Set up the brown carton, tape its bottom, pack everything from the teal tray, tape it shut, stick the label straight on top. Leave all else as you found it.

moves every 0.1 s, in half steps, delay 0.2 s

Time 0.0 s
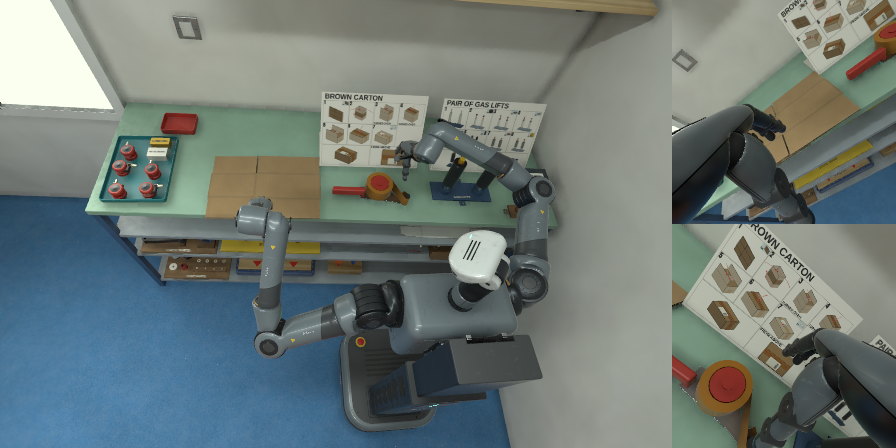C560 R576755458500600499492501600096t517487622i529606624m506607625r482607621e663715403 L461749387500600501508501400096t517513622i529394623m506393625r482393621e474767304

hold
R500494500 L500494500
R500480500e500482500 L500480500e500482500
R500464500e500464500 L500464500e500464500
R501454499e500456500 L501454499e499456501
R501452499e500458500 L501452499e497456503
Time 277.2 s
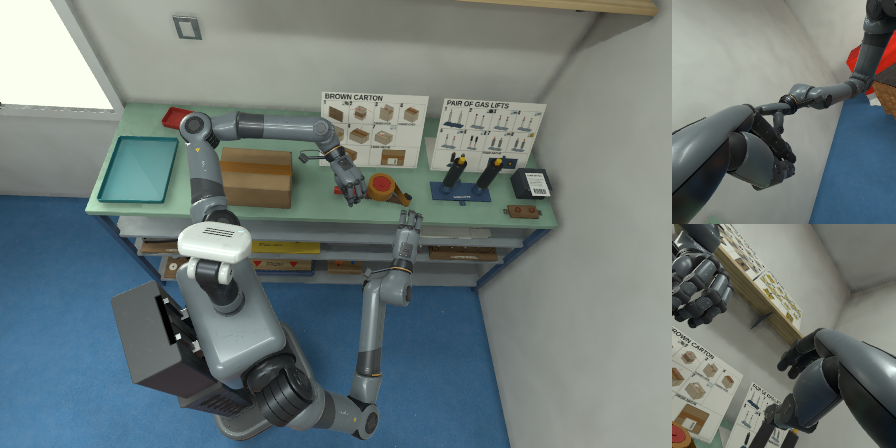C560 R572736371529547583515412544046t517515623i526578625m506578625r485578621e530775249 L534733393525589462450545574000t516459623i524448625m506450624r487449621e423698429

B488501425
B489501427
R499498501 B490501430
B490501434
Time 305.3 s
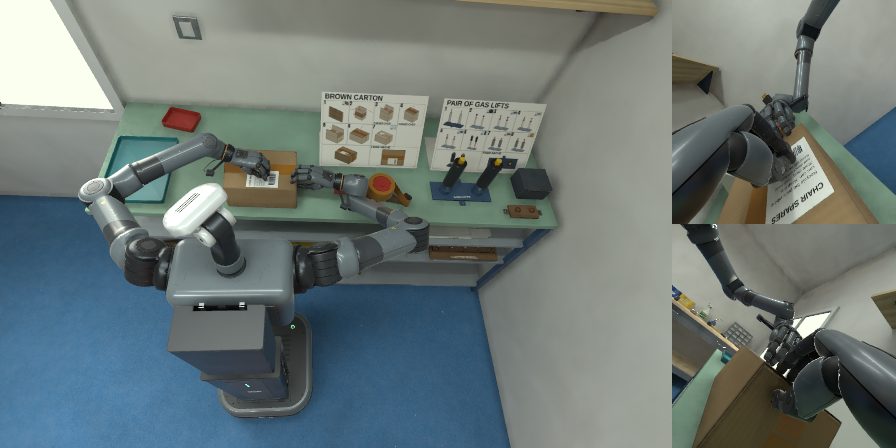C560 R483778446422561514440421507019t517536622i526572625m506573625r486568621e571731373 L452771448547588499412547503000t515452621i524448625m506449624r487449621e348730392

R487540504 L481510471e473490476
L450510482e464488468
L429510498
L421510507
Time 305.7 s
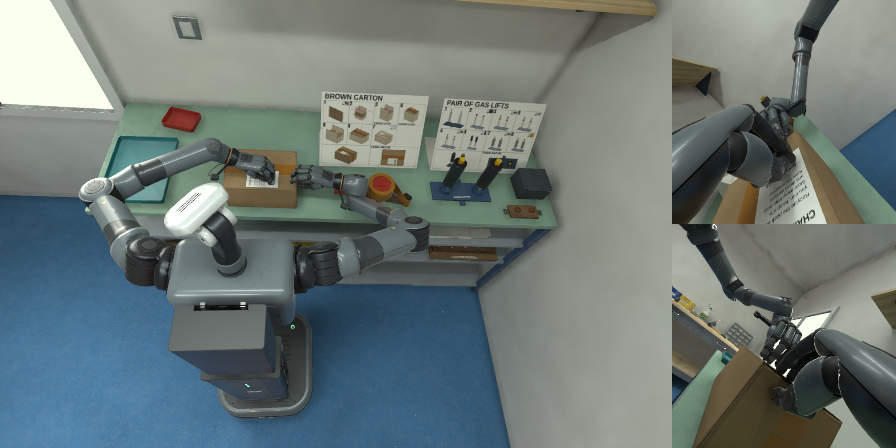C560 R483778446421561513440420507019t517537622i526572625m506574625r485569621e571731373 L451771443547588499412547503000t515452621i524448625m506449625r487449621e344728388

R487540504 L422510511
L435510526
L454510542
R489540503 L481510560e520506522
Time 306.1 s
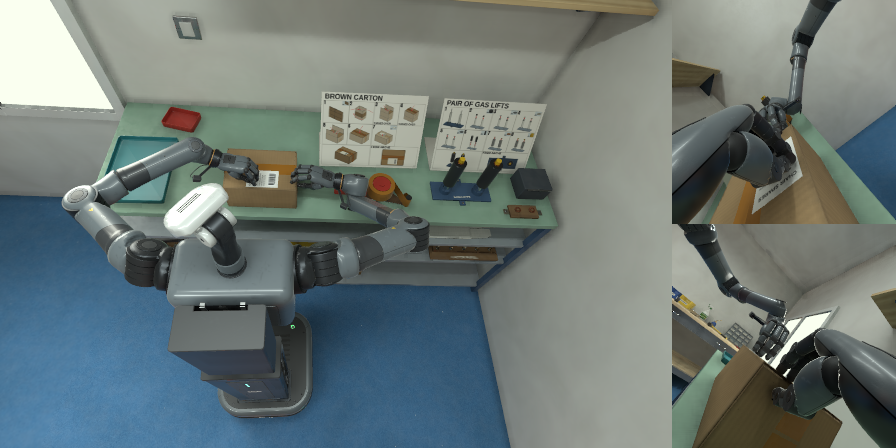C560 R483778446421561513440420508019t517537622i526572625m506574625r485569621e571731373 L437771443547588500412547503000t515452621i524448625m506449625r487449621e338729381

L504510565e534506539
R487540504 L532510548e536508538
L560510525e534508534
L572510512e533502532
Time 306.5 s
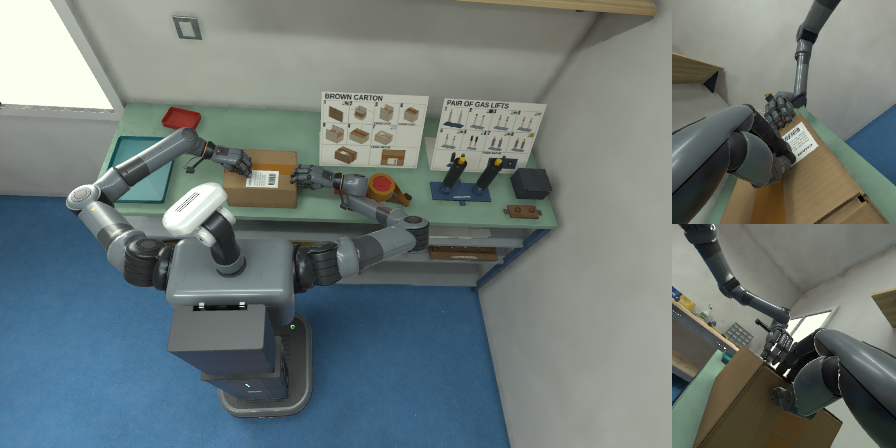C560 R483778446422561513440421508019t517537622i526572625m506574625r485569621e571730374 L435771453547588499412547503000t515452621i524448625m506449624r487449621e344730387

L574510508e534502531
L567510506e533504526
L552510506e527502521
L530510507
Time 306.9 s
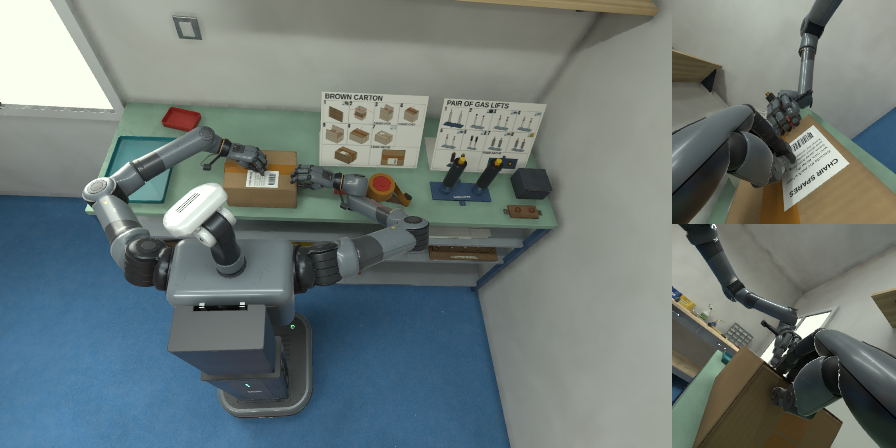C560 R483778446422561513440421508019t517537622i526572625m506574625r485569621e571730374 L450771454547588499412547503000t515452621i524448625m506449624r487449621e351731394

L510510507
hold
hold
R501538504i500495500m500496500r500499500 L493486507t505480489i499516492m500507496r500498500
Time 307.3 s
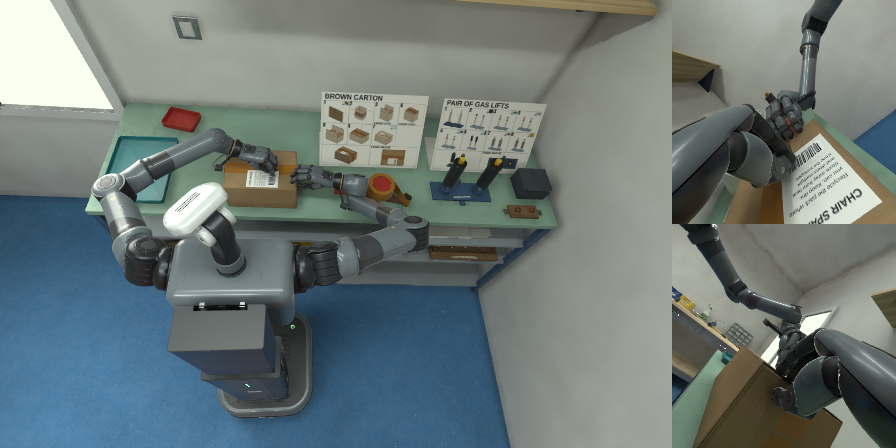C560 R483778446422561513440421508019t517537622i526572625m506574625r485569621e571730374 L456771455547588499412547503000t515452621i524448625m506449624r487449621e354731396

R513536504i500499500m500499500r500499500 L483464506t503498498i500502498m500495499r499491500
R521528504t500499500i500499500m500499499r500499500 L460452500t501521503i501485500m500484500r498480501
R527516504t500498500i500497499m500498499r500498499 L436458494t501526504i502482501m500481502r499483500e459470471
R528500502t500497500i500495499r500497499 L418470490t501525503i501486500m500487500r499490500
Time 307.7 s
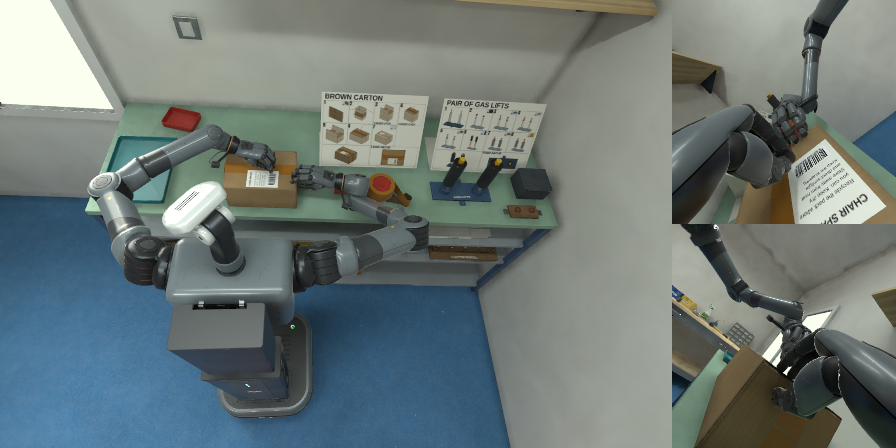C560 R485780446422562512439421508026t517537622i527580626m506580626r485575622e571730373 L451764454547588499412547503000t516455620i524445624m506444624r486440621e350728393

R530488501t500496500i500496499m500497499r500498499 L409482487i501489500m500491500r499494499
R523478500t500486501i500501499m500502498r500505500 L405486483
R517470500t500485501i500502500m500503499r500504500 L399486480e457484447
R516470498t500487501i500499500m500501500 L394488480i500499500e463476450
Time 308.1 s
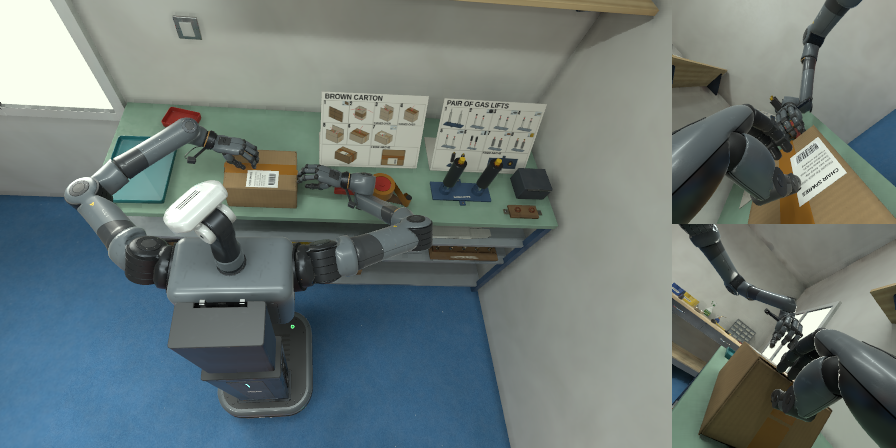C560 R491777447424564511437423510029t517532623i526577625m506578625r485574621e573726371 L432759451547588499412547503034t517479623i526428625m506428625r485428621e339724383

R516472498m500497500 L394488480
R516474501t500496500m500496500 L395488482
R517472500m500496500 L397486483
R517472500 L397488483e478494456
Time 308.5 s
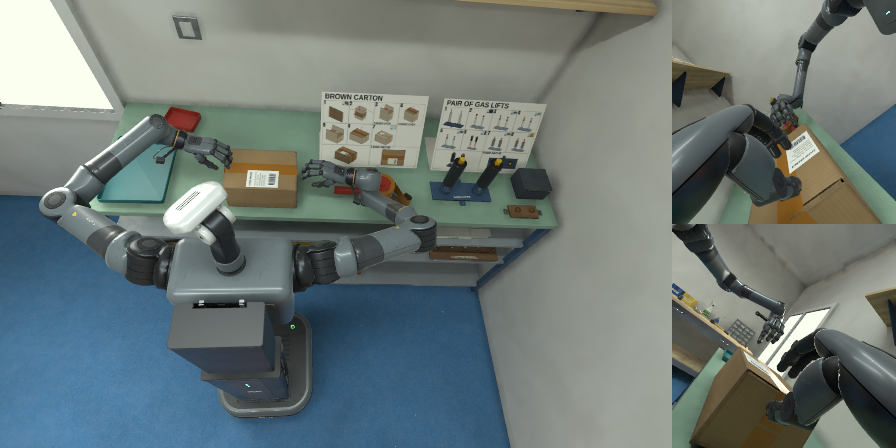C560 R495770446424564512436423510042t517519624i526576625m506578625r485577621e574722368 L409756447547588499412547503036t517479623i526427625m506427625r485427621e331720371

R516472498m500499500 L399488483
R514478500 L415492484
R511486500 L436494488
R507492501 L466496495
